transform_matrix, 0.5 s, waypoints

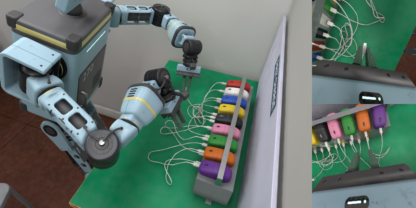R 509 -130 221, 51 -8 -85, -15 -99 1, 27. L 485 170 147, 2 -40 -91, -100 -2 -1, 11. Base. Camera 555 -798 917, -16 72 -67, 97 24 3
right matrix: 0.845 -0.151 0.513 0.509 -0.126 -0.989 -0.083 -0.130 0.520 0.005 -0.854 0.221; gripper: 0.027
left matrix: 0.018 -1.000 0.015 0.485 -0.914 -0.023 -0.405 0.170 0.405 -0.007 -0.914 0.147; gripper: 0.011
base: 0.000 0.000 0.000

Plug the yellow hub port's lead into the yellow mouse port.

left matrix: 0.516 -0.819 0.251 0.544 -0.748 -0.573 -0.334 0.141 0.418 -0.016 -0.908 0.158; gripper: 0.000
